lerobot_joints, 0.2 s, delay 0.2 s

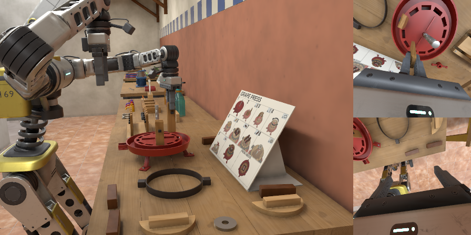R joints 128 71 -83 127 -51 115 -114, 260 -270 372, 0 0 -100, 0 -100 0, 110. L joints 94 18 -84 81 -88 98 80, 486 53 224, 0 0 -100, -30 96 0, 11. Torso joints 401. Base. Camera 349 -1135 445, 13 97 -22, 99 -14 -3
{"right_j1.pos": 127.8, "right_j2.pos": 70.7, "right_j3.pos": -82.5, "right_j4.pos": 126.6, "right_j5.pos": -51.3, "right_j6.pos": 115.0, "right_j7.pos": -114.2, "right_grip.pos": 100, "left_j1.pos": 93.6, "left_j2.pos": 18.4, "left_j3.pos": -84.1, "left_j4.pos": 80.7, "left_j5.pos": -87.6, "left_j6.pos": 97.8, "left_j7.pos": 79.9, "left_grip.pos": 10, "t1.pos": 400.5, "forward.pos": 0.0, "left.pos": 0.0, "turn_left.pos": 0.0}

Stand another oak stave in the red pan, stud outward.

{"right_j1.pos": 127.8, "right_j2.pos": 70.8, "right_j3.pos": -82.5, "right_j4.pos": 126.6, "right_j5.pos": -51.3, "right_j6.pos": 115.0, "right_j7.pos": -114.2, "right_grip.pos": 100, "left_j1.pos": 91.9, "left_j2.pos": 11.6, "left_j3.pos": -85.3, "left_j4.pos": 78.7, "left_j5.pos": -88.7, "left_j6.pos": 95.3, "left_j7.pos": 97.6, "left_grip.pos": 0, "t1.pos": 400.6, "forward.pos": 0.0, "left.pos": 0.0, "turn_left.pos": 0.0}
